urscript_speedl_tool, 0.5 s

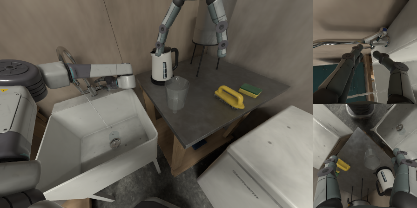R 72 91 275, 0 100 0, -95 0 32, 126, tips 0 -75 146, 12 74 147, -12 74 147. L -397 353 580, -93 17 34, 16 99 -7, 23, tips 0 28 144, 12 -12 156, -12 -13 156. Camera 1339, -5 70 71, 100 7 0

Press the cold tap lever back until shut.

speedl(in_tool([0.001, 0.000, 0.000, 0.00, 0.00, 0.00]), a=5) # right
rq_move(0) # right
set_thumb([0.000, 0.000, 0.000]) # right
set_index([0.000, 0.000, 0.000]) # right
set_middle([0.000, 0.000, 0.000]) # right
speedl(in_tool([0.046, -0.030, 0.065, 0.03, -0.01, -0.01]), a=5) # left
rq_move(211) # left
set_thumb([0.000, -0.002, -0.002]) # left
set_index([0.000, 0.000, 0.000]) # left
set_middle([0.000, 0.000, 0.000]) # left
